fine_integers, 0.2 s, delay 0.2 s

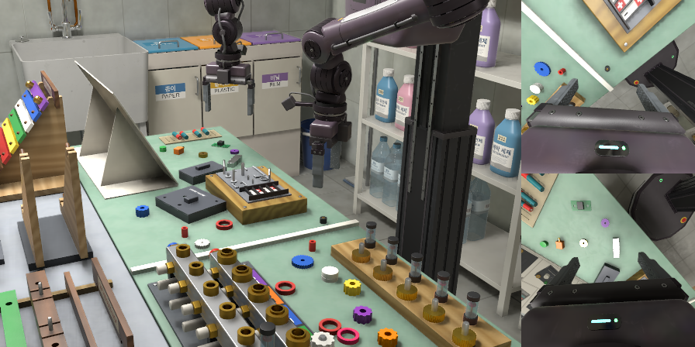R 384 -266 146, 0 0 -100, -75 66 0, 110. L 341 193 119, 0 0 -100, -73 -68 0, 110. Base. Camera 981 1291 613, -38 -85 -37, -91 40 0
38449,-26619,14572,-12980,28594,28,11000,34057,19287,11900,-28806,12513,-22,11000,0,0,0

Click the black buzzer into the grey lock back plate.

38430,-26730,10455,-12979,28585,23,11000,34111,19249,7782,-28808,12515,-33,11000,-2,1,0
